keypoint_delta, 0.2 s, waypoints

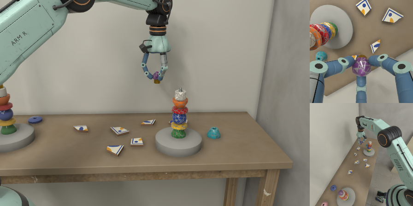R 11 277 976, 0 100 1, -45 -1 89, 28, tips 0 -22 145, 20 11 146, -19 11 146. Base. Camera 514, 0 37 93, 100 -1 0

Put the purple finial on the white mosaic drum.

R552473461498500514499500480t500511495i483491492m517491491 B500500500
